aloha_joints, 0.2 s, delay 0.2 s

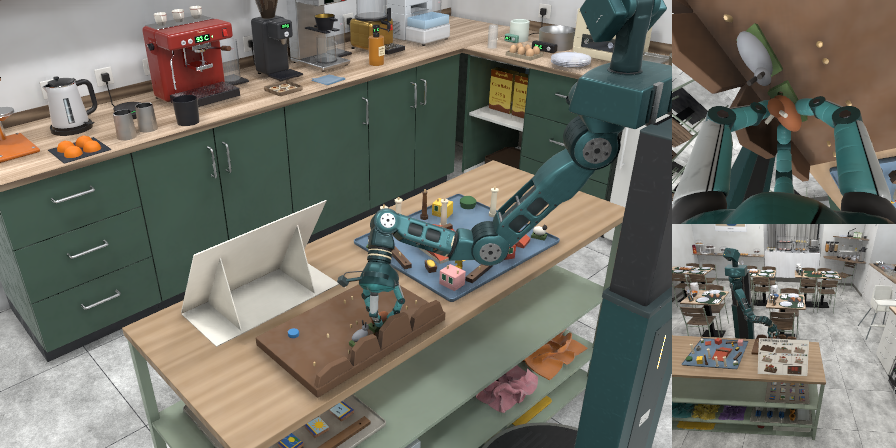R joints -45 32 78 43 -96 118, 353 400 78, -10 3 -99, 49 -87 -7, 28, tips 0 -21 151, 21 12 152, -19 11 152. Torso joints 703. Base. Camera -636 1324 1111, 68 -54 -49, -64 -77 -4
[-0.789, 0.557, 1.362, 0.759, -1.683, 2.057, 0.19, 0.000, -0.021, 0.151, 0.021, 0.012, 0.152, -0.019, 0.011, 0.152, 0.703, 0.000, 0.000, 0.000]

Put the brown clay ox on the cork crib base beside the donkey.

[-0.771, 0.540, 1.362, 0.794, -1.663, 2.041, 0.09, 0.000, -0.017, 0.150, 0.012, 0.004, 0.148, -0.013, 0.011, 0.150, 0.703, 0.000, 0.000, 0.000]
